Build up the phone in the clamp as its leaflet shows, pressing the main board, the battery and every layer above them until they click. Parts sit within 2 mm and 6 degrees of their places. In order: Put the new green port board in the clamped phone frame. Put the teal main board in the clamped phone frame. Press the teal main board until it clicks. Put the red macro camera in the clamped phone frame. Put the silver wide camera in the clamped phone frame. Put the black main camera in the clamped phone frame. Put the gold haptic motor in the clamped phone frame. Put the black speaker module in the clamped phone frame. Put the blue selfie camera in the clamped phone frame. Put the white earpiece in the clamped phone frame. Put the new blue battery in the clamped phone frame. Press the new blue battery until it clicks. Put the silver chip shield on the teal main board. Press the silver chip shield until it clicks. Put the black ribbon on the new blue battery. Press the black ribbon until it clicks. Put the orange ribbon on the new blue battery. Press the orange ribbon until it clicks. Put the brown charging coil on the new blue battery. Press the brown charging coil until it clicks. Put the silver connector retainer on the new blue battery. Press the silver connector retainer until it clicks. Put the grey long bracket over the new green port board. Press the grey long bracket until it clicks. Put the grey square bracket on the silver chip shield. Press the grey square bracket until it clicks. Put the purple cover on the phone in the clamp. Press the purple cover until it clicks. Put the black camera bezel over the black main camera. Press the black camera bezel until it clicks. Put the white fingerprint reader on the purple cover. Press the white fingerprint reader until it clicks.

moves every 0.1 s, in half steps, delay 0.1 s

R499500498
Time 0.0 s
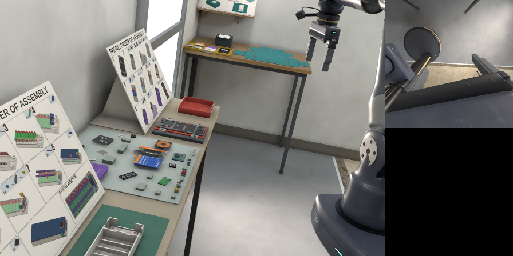C523 R610572585500600500484500599110e622505502

B503497500
B510489500
B519477500
B527467500
B534460500
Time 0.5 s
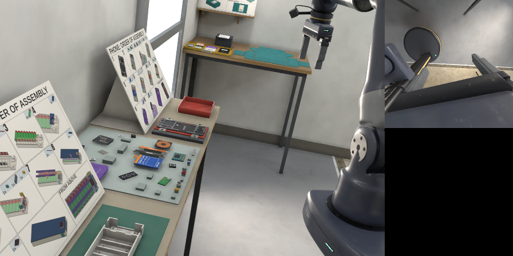C523 R601572593499600500484500599110e613505509

R498500501 B538456500
B539455500
B535458500
B532462500
B526469500
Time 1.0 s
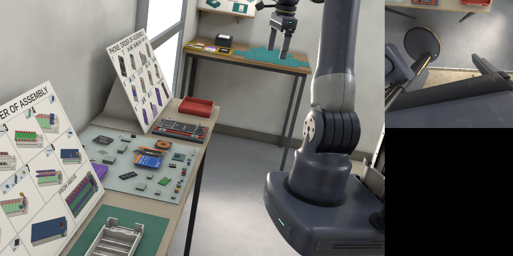C523 R578573613500600500484500599110e590505529

B517480500
B508491500
hold
hold
hold
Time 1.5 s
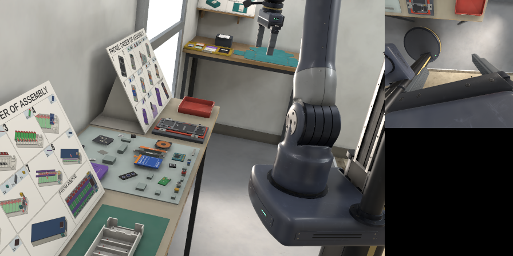C523 R573572616500600500484500599110e585505533

hold
hold
hold
R487510477500494500460
R473522453500488500460
R459532431500484500460
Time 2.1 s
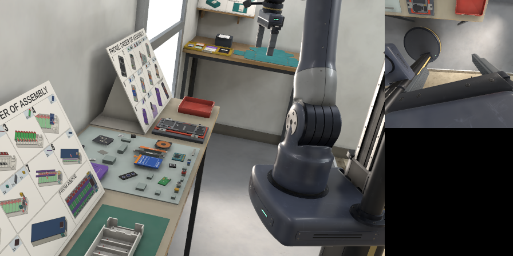C523 R571574614500600499481500598104e584504529

R452538421500482500460
R449542414500480500460
R449542414500478500460
R449542414500478500460
R450542415500480500465
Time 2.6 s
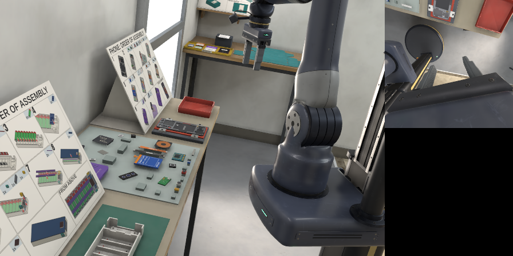C523 R558585592500600500463500593059e584500514

R450540415500480500500
R450540415498478501500
R449542416498478501500
R450542418498480501500
R447544415500480500500
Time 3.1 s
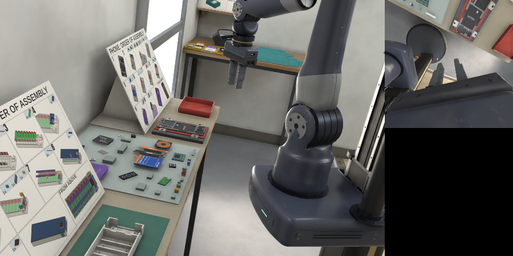C523 R544597569501600500446500584028e586499506

R449542416501480502500
R449542416499478503500
R451542417498478501500
R449542416498480501500
R447542415498480501500
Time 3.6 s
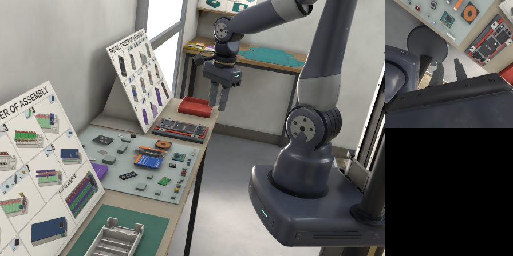C523 R530608546501600501430500572028e583499505

R449542416498478501500
R449542416498478501500
R447540418498480501500
R447542418498480501500
R447542418498478501500
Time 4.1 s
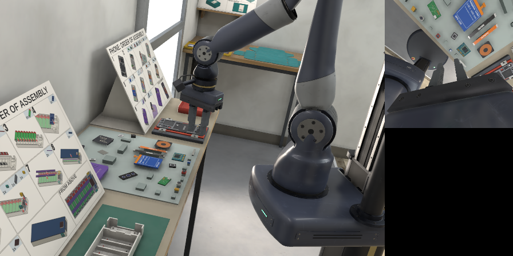C523 R516620523501600501418500557028e571501505

R448540419498480501500
R450540423498482501500
R455538429498482501500
R465532449498486501500
R477528470
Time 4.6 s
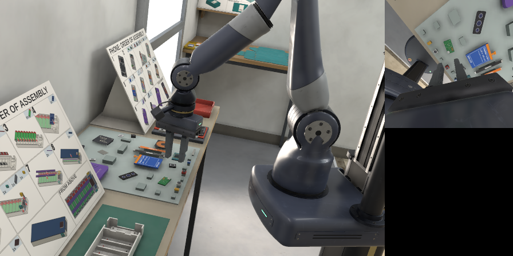C523 R503631502501600501409500541028e554506501

R489516488498498501500
hold
hold
hold
hold
R499506506
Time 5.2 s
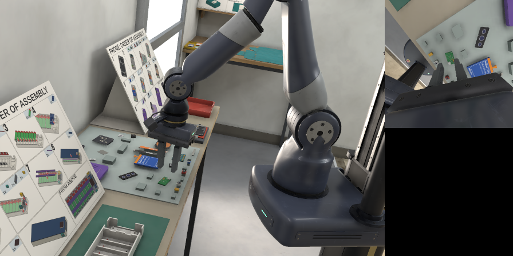C523 R501634499500600500408500539028e552507500

R497514509
R497522507
R499524503
R500524500
R500526500
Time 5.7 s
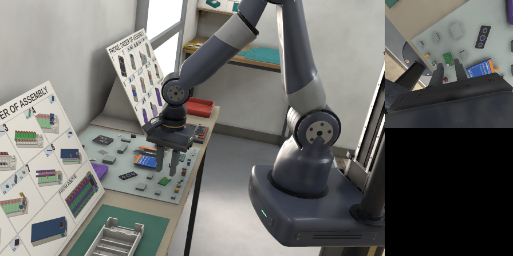C523 R501639500500600500408500539028e547510501

R500524500
R503522501
R503512501
hold
hold
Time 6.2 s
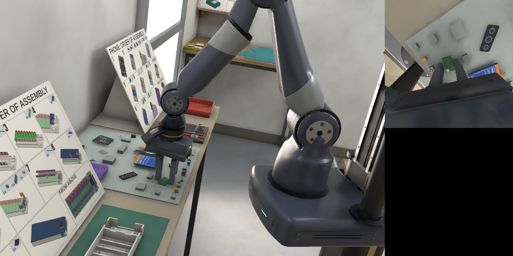C523 R501644500500600500408500539028e543512500

hold
hold
R500500500498500501495
hold
R501500502500500500495
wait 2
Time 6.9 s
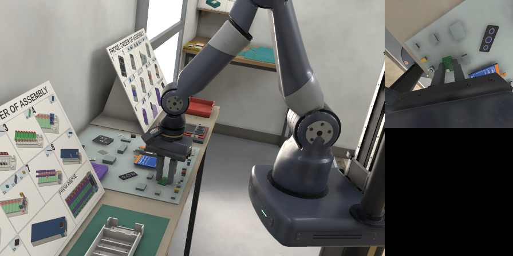C523 R500644500500600500408500539021e543512501

hold
R500500500500500500495
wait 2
R503472505
R506446516500498500500
R517448547500496500500
R525466580500494500500
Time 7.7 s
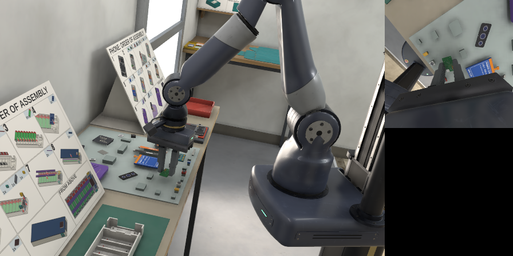C523 R502636505500600499407500538021e551508503

R531484600500492500500
R533494606502492499500
R533500606502494499500
R534500607503494501500
R535500609503492501500
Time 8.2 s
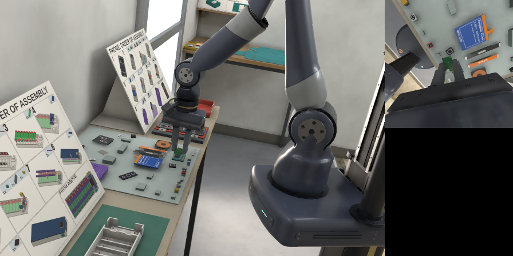C523 R511634533499600499405500532021e557506514

R534500607502492499500
R531500607502492499500
R531500607502492499500
R532500609503492501500
R533502606502494499500
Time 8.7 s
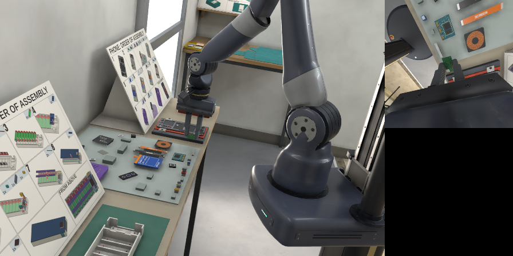C523 R519634562499600499403499524021e559508527

R532502601502494499500
R528506592502494499500
R520514566502494499500
R509522535
R503518515
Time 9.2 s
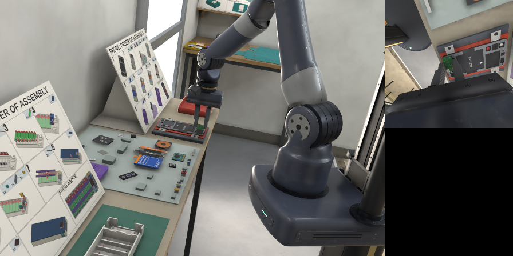C523 R526637582500600499402500520021e560513539

R501506504501500502500
hold
hold
R499502498
R499506498
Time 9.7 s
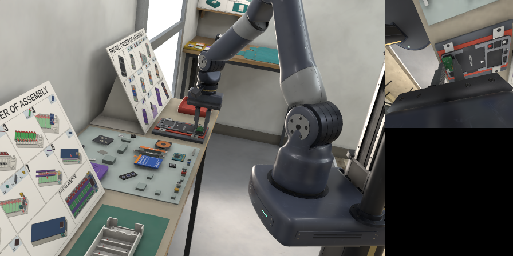C523 R526638583499600500402499520021e559514540

R500510500
R500512500
R500508500
R499504498
hold
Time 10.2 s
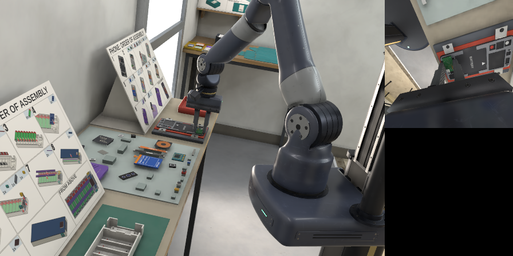C523 R526640583499600500402499520021e558515541

R502502499
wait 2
R500500500501500497510
R500500500499500498505
R500500500500500500500
hold
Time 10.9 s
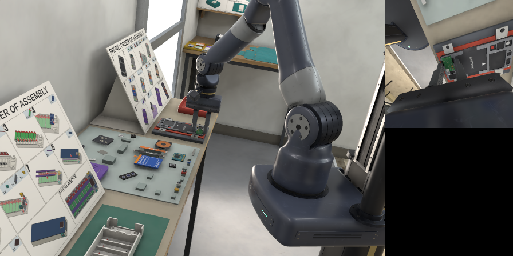C523 R526640583500600500402500520026e558515541

hold
R502494499
R502488499
R500490500
hold
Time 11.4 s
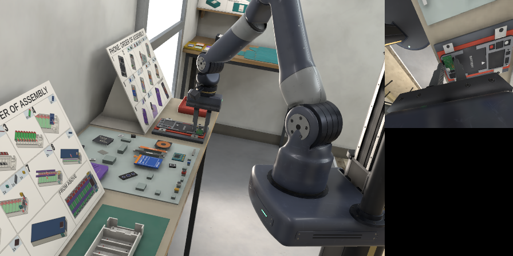C523 R526639583500600500402500520026e559514540

hold
hold
R495482486500508500526
R491468472500518500500
R484472455500536500500
R480488441500554500500
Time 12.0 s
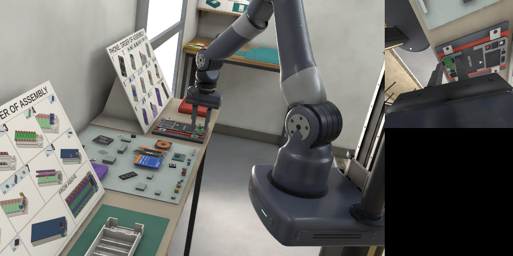C523 R524635579500600500404500529041e560511535

R477498434500562500500
R477498434501562502500
R478500435498560501500
R478500435498562501500
R478500435498562501500
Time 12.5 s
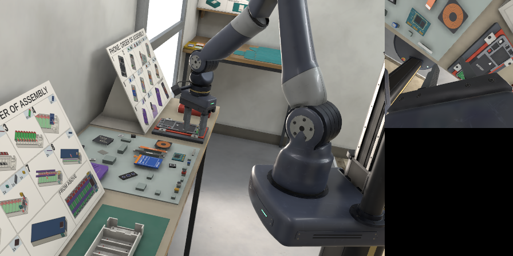C523 R518634561500600500435500576052e558509526

R476498436500560500500
R476500436500560500500
R475502435498562501500
R480514441498562501500
R483528449498560501500
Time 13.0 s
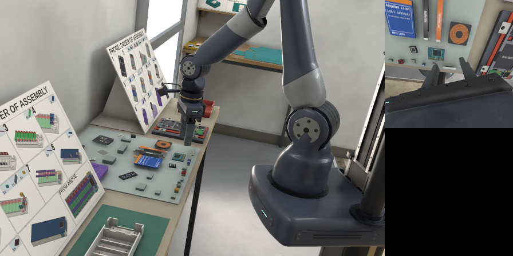C523 R511634544500600500487500599052e555508519

R489536469498544501500
R497536488498526501500
R501522497498512501500
R502506499500504500500
hold
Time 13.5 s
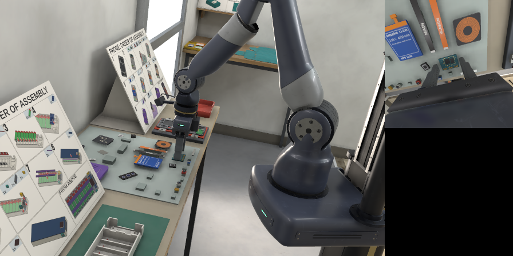C523 R509642538500600500517501599052e549511520

hold
R501508502
R501514502
R500510500
hold
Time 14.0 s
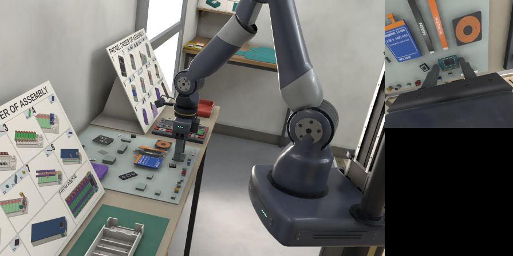C523 R509644538500600500517500599052e548512520

hold
hold
R502500499500500500495
hold
R501500502500500500495
hold
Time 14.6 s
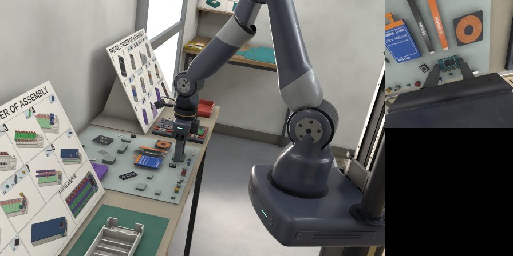C523 R509644538500600500517500599046e548512520

R500500500500500500495
hold
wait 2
R499474503
R499450513
R495450542500502500500
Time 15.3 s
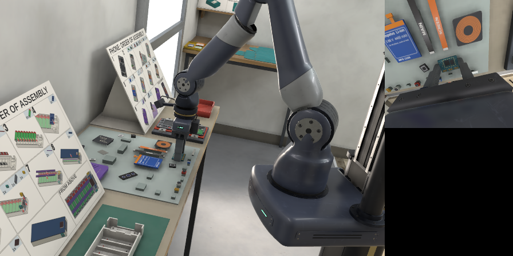C523 R509641539500600500516500599045e551509519

R488462575
R483480596500502500500
R482494602
R481500604
R481500604
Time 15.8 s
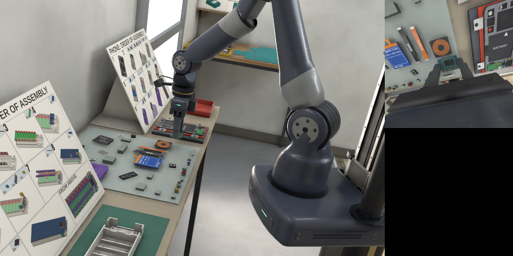C523 R505634561500600499518501598045e551513530

R481498604503502501500
R482500602
R483504593500502500500
R485510582500502500500
R490520557
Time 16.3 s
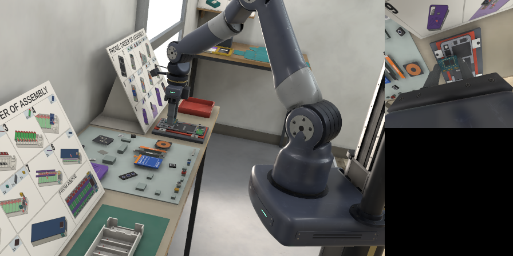C523 R500635588500600499519501598045e547522544

R496526527
R498518508
R500506500
hold
hold
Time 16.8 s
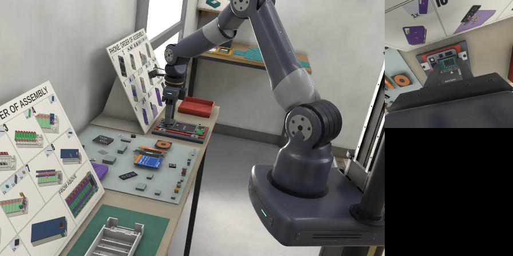C523 R499639594500600500520500598045e545526547

hold
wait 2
R501496497
hold
R502498499
hold
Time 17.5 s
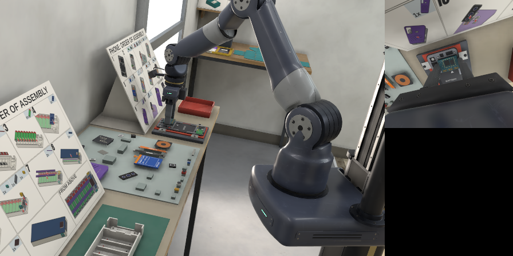C523 R499639594500600500520500598045e545525547

hold
R502500499
hold
R502504499
R502506499
R500506500
R500504500
hold
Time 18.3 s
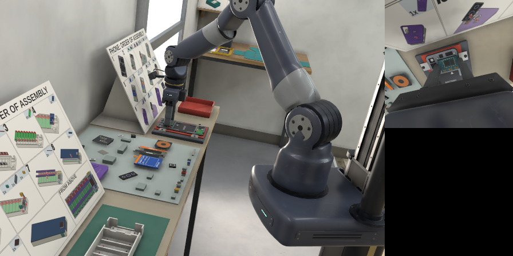C523 R499640594500600500520500598045e544526547

hold
R501500497500500500510
R501500497500500500505
hold
hold
R502496499
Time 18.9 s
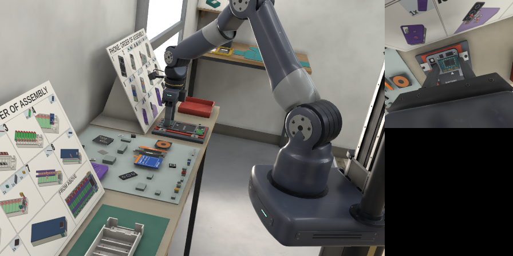C523 R499641594500600500520500598050e544526547

R503492501
R501492502
R500494500
hold
hold
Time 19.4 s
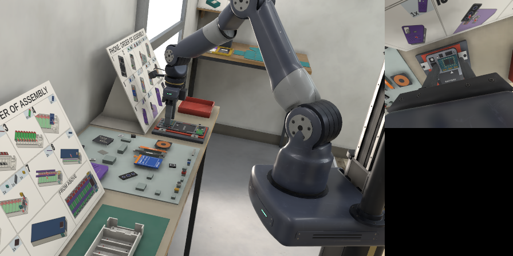C523 R499639594500600500520500598050e545526547

hold
R502500499500500500484
hold
hold
hold
R502500499
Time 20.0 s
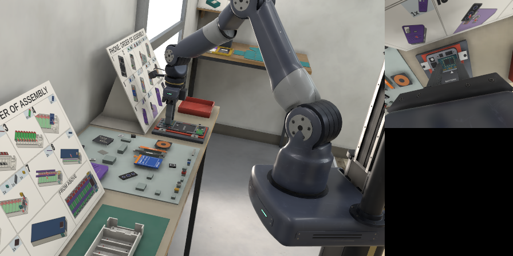C523 R500639594500600500520501598034e545526547

R501506497
R499510498
R499514498
R500516500
R502518499
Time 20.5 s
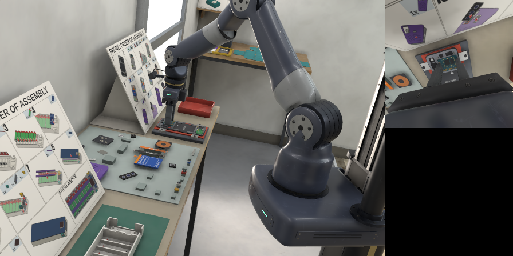C523 R500640594500600500520500598034e544526547

R500512500
R500504500
R500500500
hold
hold
R502480489500500500484
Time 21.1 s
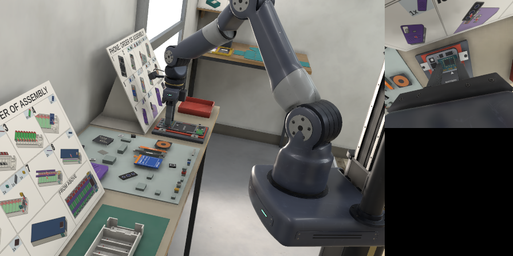C523 R500640594500600499520501598034e544526547

R505460472
R512466439
R516484410
R517494397
R519498396
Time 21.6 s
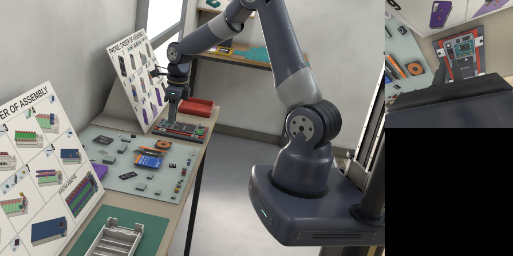C523 R502634576500600500520500598018e549517536

R519500393
R519500393
R519498396
R520498397
R519500396
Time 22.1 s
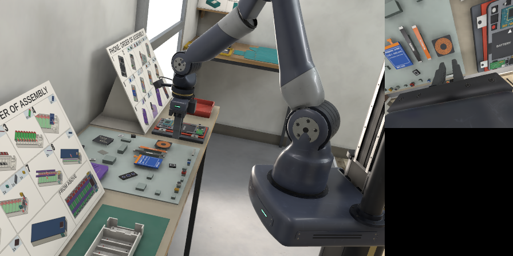C523 R507634547500600500520500598018e553509521

R519500396
R519500396
R519500396
R516504405
R515510418
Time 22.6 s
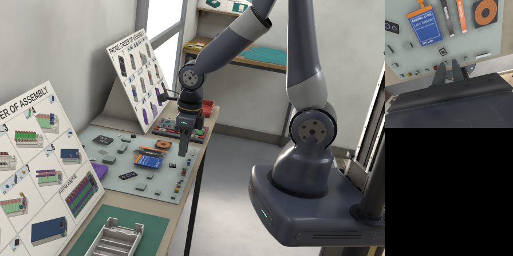C523 R512634520500600500520500598018e558505508

R511522444
R505528472
R502520492
R499508498498500501500
hold
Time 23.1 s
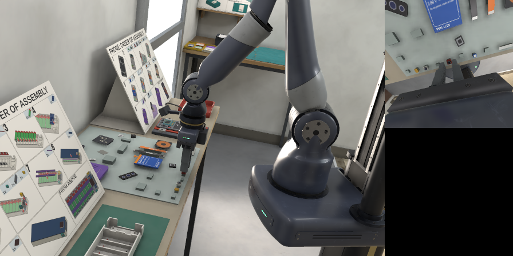C523 R513639512500600500520500598018e554506506

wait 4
R499500503
hold
hold
hold
R500508500
